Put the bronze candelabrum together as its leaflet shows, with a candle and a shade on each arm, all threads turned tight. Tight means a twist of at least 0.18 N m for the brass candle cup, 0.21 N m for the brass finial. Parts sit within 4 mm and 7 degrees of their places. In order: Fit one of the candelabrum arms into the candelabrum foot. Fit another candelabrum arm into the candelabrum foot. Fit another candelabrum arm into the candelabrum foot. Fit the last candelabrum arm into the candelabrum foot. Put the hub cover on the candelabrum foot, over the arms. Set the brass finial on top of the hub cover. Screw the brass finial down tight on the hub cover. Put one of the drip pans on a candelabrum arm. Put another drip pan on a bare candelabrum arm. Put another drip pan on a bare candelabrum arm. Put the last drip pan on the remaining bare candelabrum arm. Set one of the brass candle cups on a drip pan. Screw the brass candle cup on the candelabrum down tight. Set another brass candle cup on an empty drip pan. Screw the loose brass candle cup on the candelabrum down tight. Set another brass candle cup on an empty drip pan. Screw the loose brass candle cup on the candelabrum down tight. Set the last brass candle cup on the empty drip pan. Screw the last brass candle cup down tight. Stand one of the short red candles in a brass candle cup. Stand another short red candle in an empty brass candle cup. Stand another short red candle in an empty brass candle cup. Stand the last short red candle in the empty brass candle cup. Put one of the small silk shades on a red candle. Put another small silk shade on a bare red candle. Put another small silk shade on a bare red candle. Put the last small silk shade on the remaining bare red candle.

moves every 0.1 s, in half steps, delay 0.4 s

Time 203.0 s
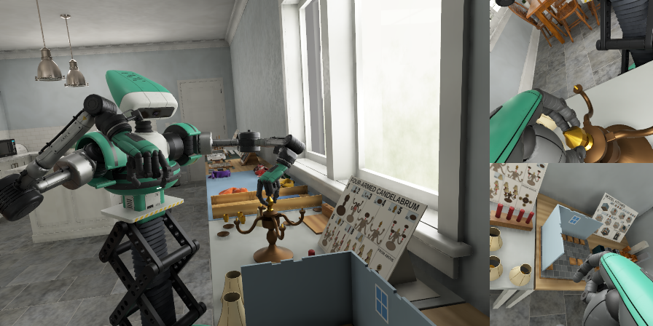C509 R439540436500600500593500462040t515509617i515585618m506543574r490540566l478539559e349543445 L516582526499600499597501524022t516471624i524433625m506435625r490458556l478458551e503535599

Lt499502500i500497500m500497500
Lt499503499i500497500m500496500
Li500499500
Lt500502500i500499500r500501502l500502502
L501502502t500502500m500499500r500501504l500501502
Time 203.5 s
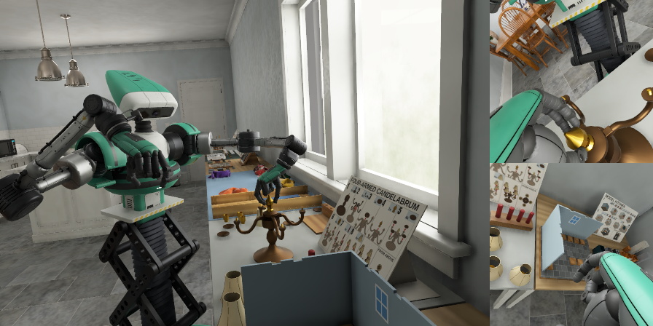C509 R439540436500600500593500462040t515509617i515585618m506543574r490540566l478539559e349543445 L516582526500600500600500506028t516475625i524431625m506432625r490458556l478458551e502534596

Ll501502505
Lt500501500i500499500r500501506l501501503
Ll501503504
Lr500501505l501502503
Lr500500502
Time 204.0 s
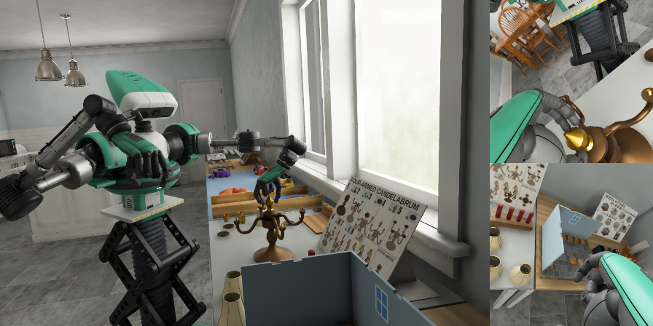C509 R439540436500600500593500462040t515509617i515585618m506543574r490540566l478539559e349543445 L516582526500600500600500506034t515478624i524429625m506428625r490459559l478459553e502534596

L500498500500494500500r500500502
L500498500500486500500l500499501
L500498500500458500500
L500498500500424500500
L501498502500404500500e503500599
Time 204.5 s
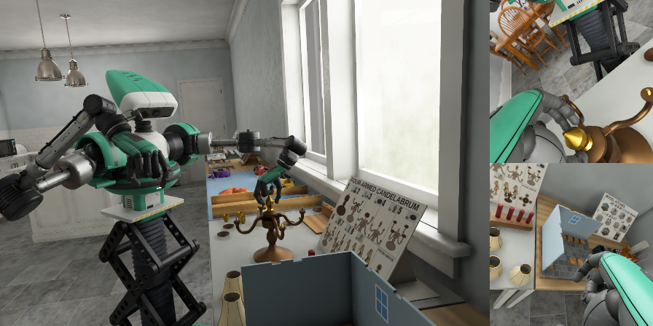C509 R439540436500600500593500462040t515509617i515585618m506543574r490540566l478539559e349543445 L516582526500600500600500506036t515479624i524428625m506428625r490460565l479462558e502534596

L501498504500398500500
L499498503500398500500
L498498501497398499500e485486591
L498498501497398499500
L498498501497398499500
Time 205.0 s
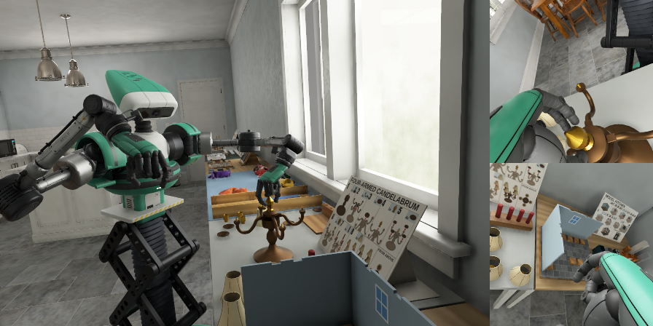C509 R439540436500600500593500462040t515509617i515585618m506543574r490540566l478539559e349543445 L516582526500600501581499558036t515479624i524428625m506428625r490460566l479461559e503535614

L497498499498402501500
L497498499500406500500
L497498499500408500500e498478504
L497498499500406500500
L499498498500402500500
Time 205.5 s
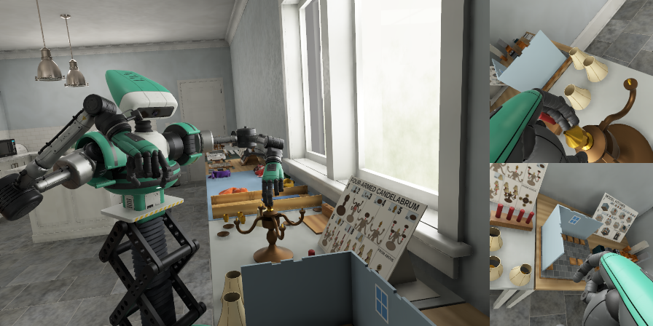C509 R439540436500600500593500462040t515509617i515585618m506543574r490540566l478539559e349543445 L516582526500600500503500600036t515479624i524428625m506428625r490460566l479461559e499531632

L500500500500400500500
L502500499502398499500e518488429
L502500499502398499500
L501498497502400499500t500496500i500504500m500505500
L500502500503408501500
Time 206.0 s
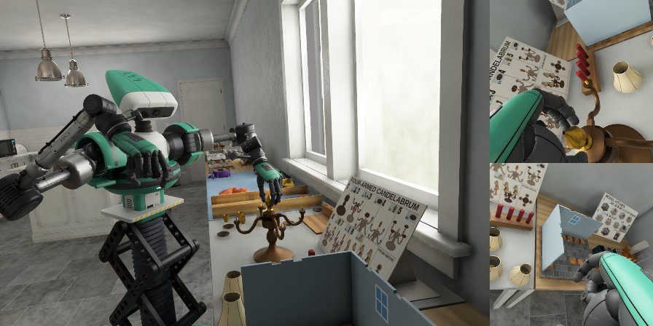C509 R439540436500600500593500462040t515509617i515585618m506543574r490540566l478539559e349543445 L516582526499600500427500569036t515479624i524428625m506428625r490460566l479461559e500527628

L500500500503428501500t500496500i500504500m500505500e503500428
L498500501503454501500t500497500i500504500m500504500
Lt500497500i500504500
L498498501502502499500t500499500i499500500m500501499
L498500501500532500500t501493498i499502499m500504498r500500498l500500499
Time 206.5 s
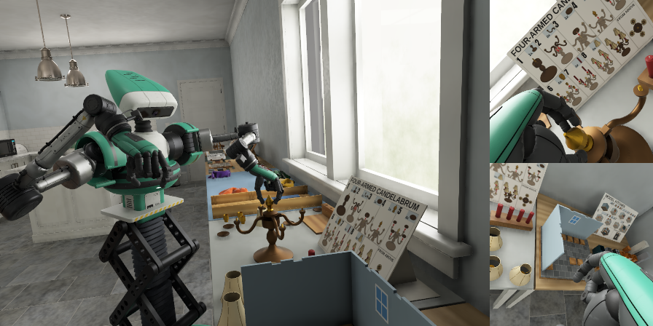C509 R439540436500600500593500462040t515509617i515585618m506543574r490540566l478539559e349543445 L516582526500600499400500491028t515475624i524431625m506433625r490460566l479461559e503527608

L498500501501568502500t501487496i499505498m500507497r500500497l500500497
L499500503500592500500t501485496i499507498m500508497r500500497l501500497e494496585
L501498502500600500500i499508498m500508497r500500497
L500498500498602501500r500500497l501499498
L500498500498602501500t499486496r500500497l500499498
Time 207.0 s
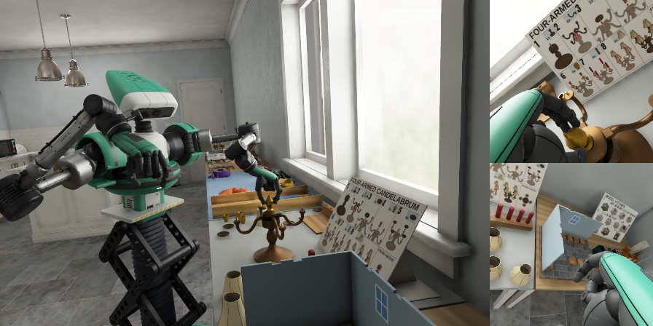C509 R439540436500600500593500462040t515509617i515585618m506543574r490540566l478539559e349543445 L516582526500600500400500492023t516473624i523433625m506435625r490460565l479461558e503527611

L500498500498600501500r500500497l500500498e483504561
L500498500498596501500r500500497l500500498
L500498500497592499500
L500498500498592501500
L500498500498592501500t499487496i500507498r500499498l500499499
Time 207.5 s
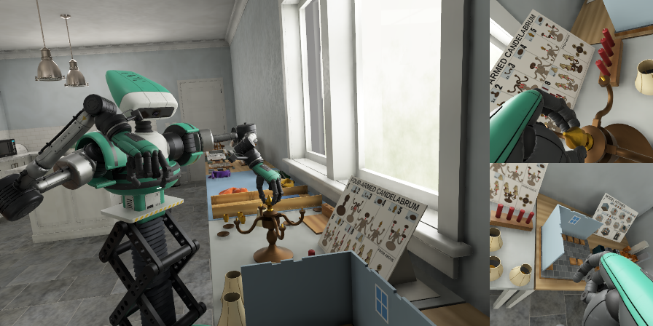C509 R439540436500600500593500462040t515509617i515585618m506543574r490540566l478539559e349543445 L516582526500600501431499573022t516472624i523434625m506435625r490460560l479460554e499528630

L502498499498596501500
L502498499498600501500
L500498500498602501500r499499499l500499499e517514431
L500498500500602500500
L500498500500602500500
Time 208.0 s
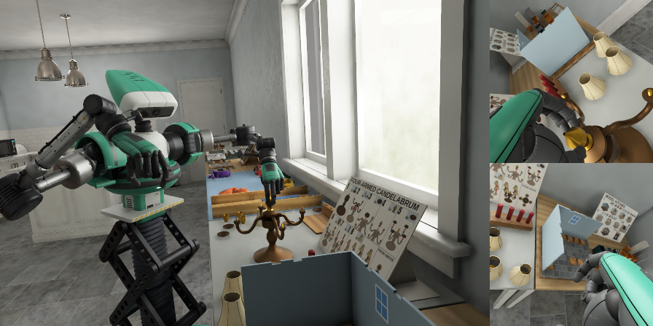C509 R439540436500600500593500462040t515509617i515585618m506543574r490540566l478539559e349543445 L516582526500600501508499600022t516472623i524434625m506435625r491460557l479460552e500531629

L500498500500600500500r500498499
L500498500500594500500e500496405
L500498500499582498500t499491498i499505499m500506498r500499500
L500498500501556497500t500497500i500501500m500502500r500501500
L500498500502530499500t500501500i500499500m500499500
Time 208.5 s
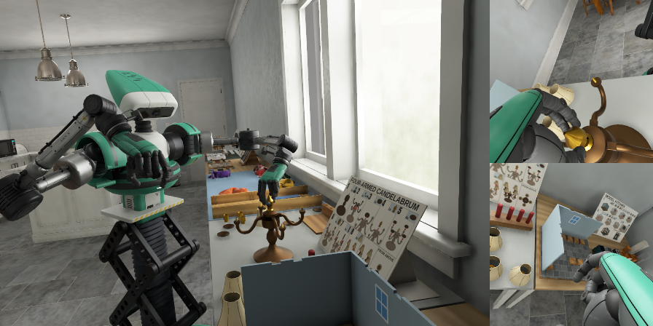C509 R439540436500600500593500462040t515509617i515585618m506543574r490540566l478539559e349543445 L516582526500600500583500556022t516472623i524434625m506435625r490458556l478459551e503535608

L501498502502512499500t500501500i500499500m500499500r500501500
Lt500502500i500498500m500498500
Lt500502500i500498500m500498500
Lt500503500i500497500m500497500
Lt500502500i500499500
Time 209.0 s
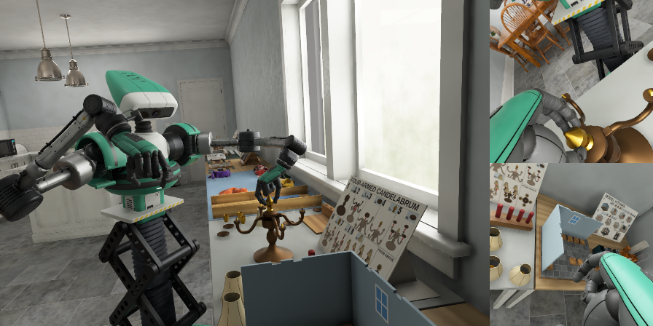C509 R439540436500600500593500462040t515509617i515585618m506543574r490540566l478539559e349543445 L516582526500600500600500507025t516473624i524433625m506434625r490458556l478459551e502534596

L500500500500498500500i500499500m500497500r500500502l500501501
L499500498500492500500t499502500i500499500r500500504
L497500499500478500500m500498500r500501503l501502505
L498500501500442500500i499499500r500501506l501501504e507500558
L499502503500408500500
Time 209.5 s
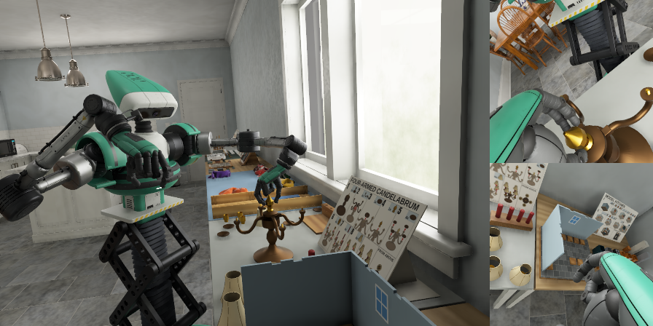C509 R439540436500600500593500462040t515509617i515585618m506543574r490540566l478539559e349543445 L516582526500600500600500506031t516476624i524430625m506430625r490458556l478459551e502534596

L501500504498390501500r500500504l500500502
L501498504498386501500t500501501e491492614
L499498503498386501500r500500502l500500502
L497498499497390499500i500499500
L497500499497398499500l500500502
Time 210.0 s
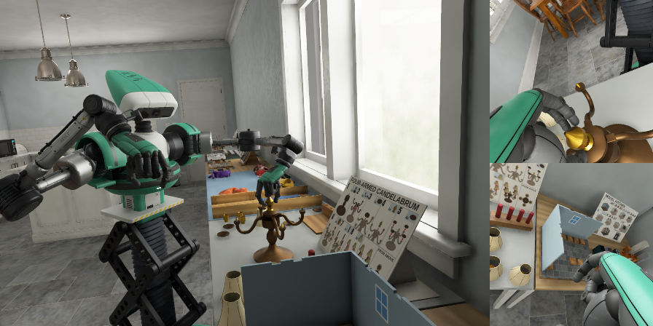C509 R439540436500600500593500462040t515509617i515585618m506543574r490540566l478539559e349543445 L516582526500600501580499560035t515478624i523429625m506428625r490460564l479461556e503535612

L497498499499406498500e486474545
L498498501500410500500
L497498499498410501500
L497500499498408501500e502514492
L497500499500400500500
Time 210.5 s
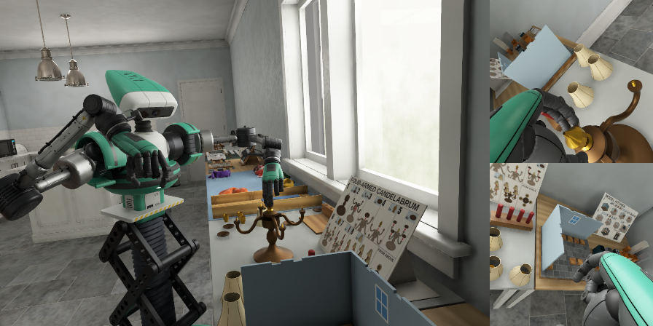C509 R439540436500600500593500462040t515509617i515585618m506543574r490540566l478539559e349543445 L516582526501600501498499600036t515479625i523428625m506428625r490460566l478461559e499530632

L500500500502390499500
L502500499502386499500
L501500497502388499500t500495500i500503501m500504500
L502500499502398499500t500494500i500504501m500505500
L500500500503414501500t500494500i500505500m500505500e507500416
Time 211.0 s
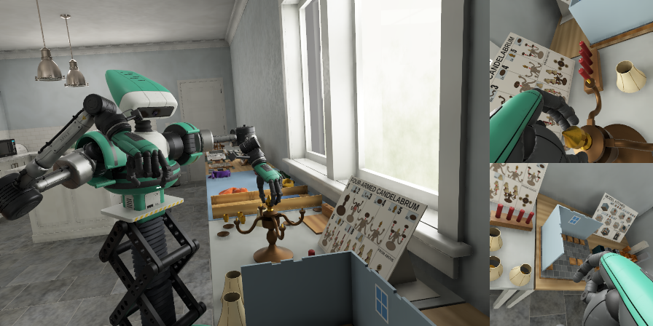C509 R439540437500600500593500462040t515509617i515585618m506543574r490540566l478539559e349543445 L516582526500600500423500564036t515479625i523428625m506428625r490460566l478461559e500530628

L498500501503444501500t500498500
L498500501503472501500t500495498i500503499m500501499l501500500
L498500501501496502500t501488497i500506499m500504498r500500497l501500498
L501500502500518500500t502483495i499508498m500507497
L501500502500556500500i499508498r500500497l501500497
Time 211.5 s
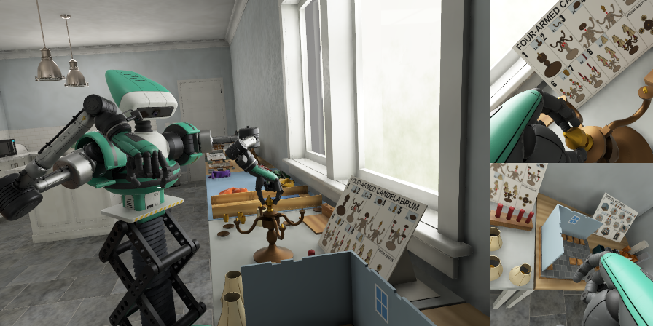C509 R439540436500600500593500462040t515509617i515585618m506543574r490540566l478539559e349543445 L516582526500600499401500489026t515474625i523432626m506433626r490460566l478461559e503531608

L501500502500592500500t501484495i499509497m500507497r500500497
L501500502500610500500m500507498l500500498e487498600
L501498502500614500500r500500497l500500498
L500498500498610501500l500500498
L500498500498604501500r500500497l500499498
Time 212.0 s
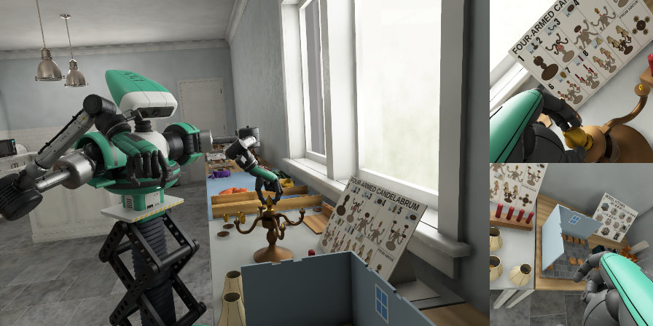C509 R439540436500600500593500462040t515509617i515585618m506543574r490540566l478539559e349543445 L516582526500600500402500521022t515471624i524434625m506434624r490460562l479461556e503531617

L500498500498600501500
L500498500497596499500e497502509
L502498499498596501500r499499499l500499498
L502498499498596501500
L502498499498600501500
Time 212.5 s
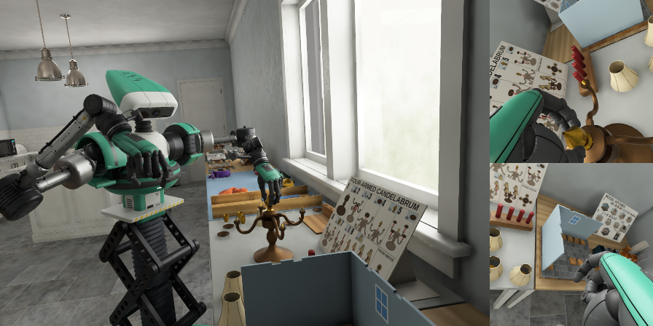C509 R439540436500600500593500462040t515509617i515585618m506543574r490540566l478539559e349543445 L516582526500600501461499592022t515471624i524434625m506434625r491460558l479460553e499532633

L499498498500606500500r500499499l500499499
L499500498500612500500e515514414
L499500498500614500500
L499498498500610500500r500498499
L499498498500600500500e500494397
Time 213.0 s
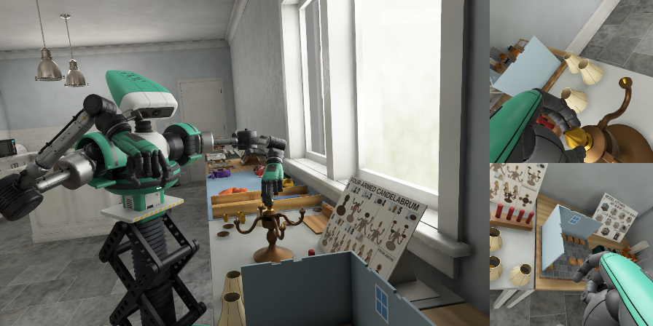C509 R439540436500600500593500462040t515509617i515585618m506543574r490540566l478539559e349543445 L516582526500600501546499589022t516471624i524434625m506435625r490459557l478459551e501536624

L497498499502582499500t500490498i499506499m500504499r500499500
L497498499502554499500t499498500i500501500m500501500r500501500
L498498501502530499500t499500500i500499500m500499500
Lt499501500i500499500m500498500r500501500
Lt499501500i500498500m500497500
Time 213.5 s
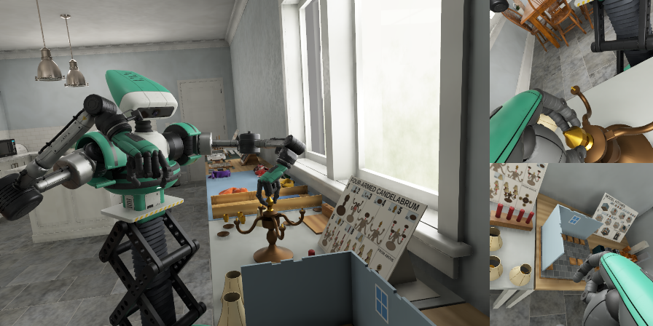C509 R439540436500600500593500462040t515509617i515585618m506543574r490540566l478539559e349543445 L516582526500600499598500519022t517471624i524434625m506435625r490457556l478458550e503536600

Lt499502500i500497500m500497500
Lt499504499i500496500m500496500
Lt499503499i500498500
Lt499503500i500499500m500498500r500501502l501502502
L500500500500498500500r500501506l501502505
